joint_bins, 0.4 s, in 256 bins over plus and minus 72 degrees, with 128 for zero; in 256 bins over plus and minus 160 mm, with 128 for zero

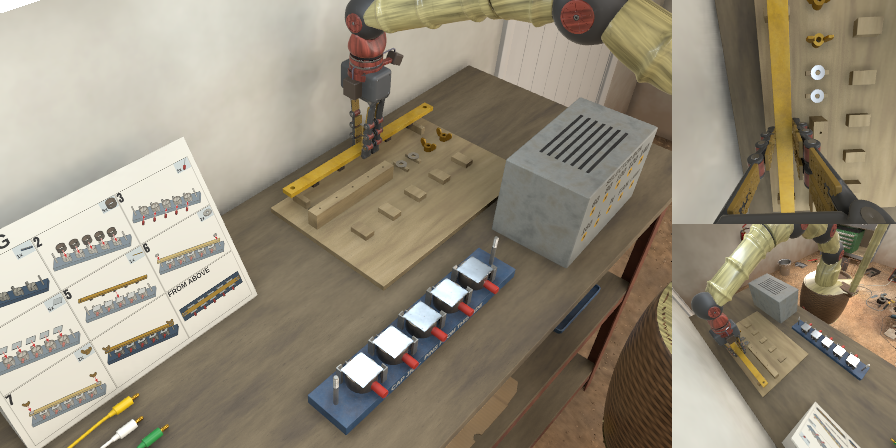R joints -14 48 13 53 0 65 -85, 794 188 922, 0 0 -100, -99 -16 0, 24. Torso joints 190. Base. Camera -99 910 1740, 60 -44 -67, -59 -81 0

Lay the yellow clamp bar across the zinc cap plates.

123 110 133 144 128 125 133 27 128 128 128 128
